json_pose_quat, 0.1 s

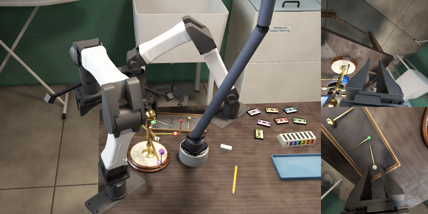R 235 -37 23, -15 -6 -99, -33 94 -1, 27. L 282 257 176, 17 -17 -97, 91 -34 22, 24. Camera -591 815 946, 55 -59 -59, -71 -70 4
{"right": {"position": [0.235, -0.037, 0.023], "rotation": [0.081, 0.169, -0.982, 0.018], "gripper": 0.027}, "left": {"position": [0.282, 0.257, 0.176], "rotation": [0.119, 0.820, 0.560, 0.021], "gripper": 0.024}}

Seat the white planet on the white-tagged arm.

{"right": {"position": [0.235, -0.037, 0.018], "rotation": [0.080, 0.170, -0.982, 0.017]}}
